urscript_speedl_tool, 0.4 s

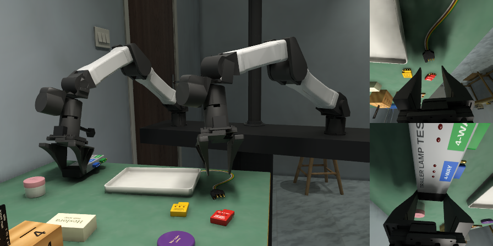R -329 262 842, -5 93 -36, 98 -3 -21, 60. L 74 231 703, 4 92 -39, 100 -2 5, 49. Camera 293, 0 16 99, 100 3 0

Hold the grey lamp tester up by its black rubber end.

speedl(in_tool([0.013, 0.005, -0.018, -0.25, -0.02, -0.68]), a=5) # right
rq_move(69) # right
speedl(in_tool([0.000, 0.000, 0.000, 0.00, 0.00, 0.00]), a=5) # left
rq_move(87) # left
